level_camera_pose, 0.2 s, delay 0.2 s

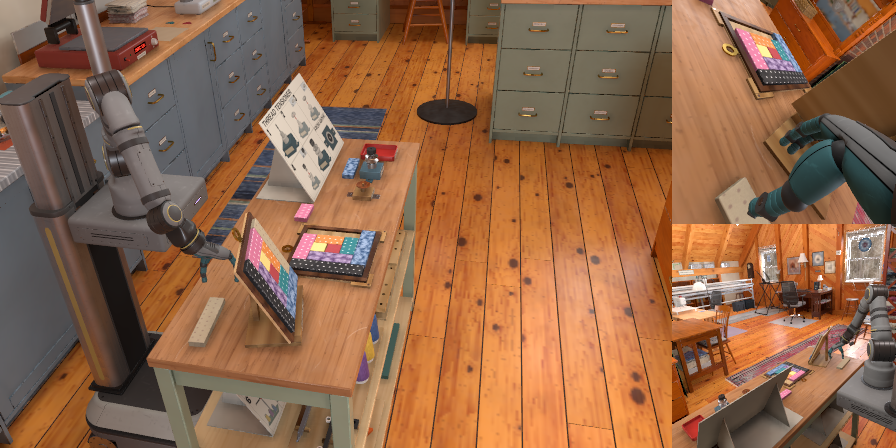R -327 932 1195, -6 100 -2, 99 6 16, 65, tips 13 0 105, 18 78 106, 4 77 106. Base. Camera 1796, -3 55 83, 100 5 0
R418733549494600498599506516065t500500500i500500500m500500500 B500500500

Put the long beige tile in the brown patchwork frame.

R411740531499600500599501489065t500501500
